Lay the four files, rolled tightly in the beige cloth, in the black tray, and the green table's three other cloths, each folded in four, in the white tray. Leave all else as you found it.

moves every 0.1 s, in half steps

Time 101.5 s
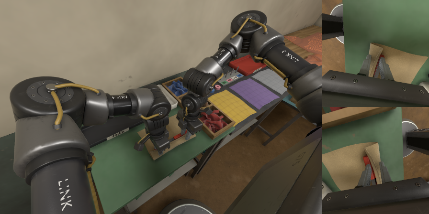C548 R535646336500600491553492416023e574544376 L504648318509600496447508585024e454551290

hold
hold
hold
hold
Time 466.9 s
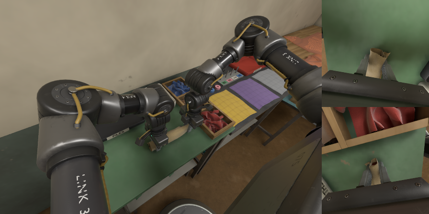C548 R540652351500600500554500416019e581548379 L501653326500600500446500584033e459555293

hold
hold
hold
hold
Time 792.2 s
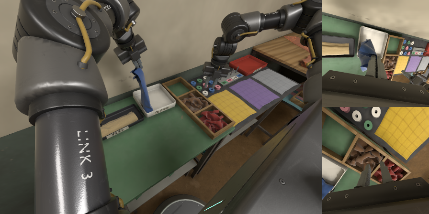C548 R569619396499600500599501487026e624528382 L481589387524592530581464546003e467524299

hold
hold
hold
hold
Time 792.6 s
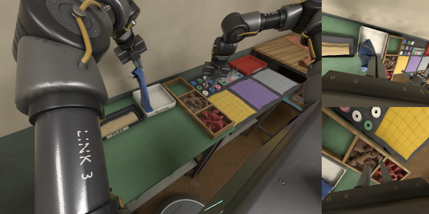C548 R569619396499600500599501487026e624528382 L481589387524592530581464546003e467524299

hold
hold
hold
hold
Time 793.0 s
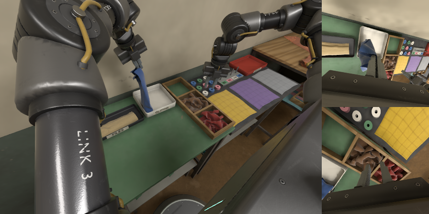C548 R569619396499600500599501487026e624528382 L481589387524592530581464546003e467524299

hold
hold
hold
hold
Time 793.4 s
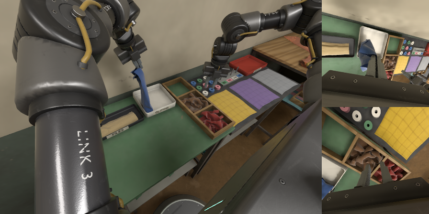C548 R569619396499600500599501487026e624528382 L481589387524592530581464546003e467524299

hold
hold
hold
hold
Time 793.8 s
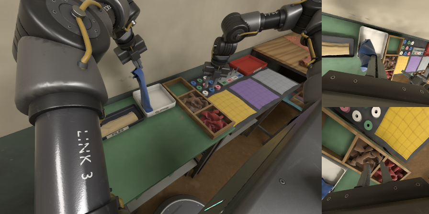C548 R569619396499600500599501487026e624528382 L481589387524592530581464546003e467524299

hold
hold
hold
hold
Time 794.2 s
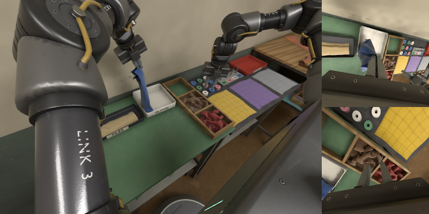C548 R569619396499600500599501487026e624528382 L481589387524592530581464546003e467524299

hold
hold
L491492499500494500500
L485484498500488500500
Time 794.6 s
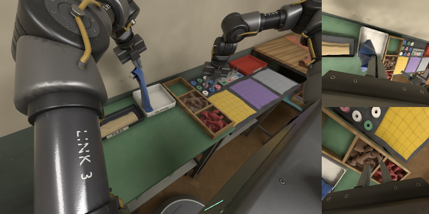C548 R569619396499600500599501487026e624528382 L480588387523592531580464548003e467523299

L482480498501484498500
L485482498501486498500
L489490498501492498500
hold
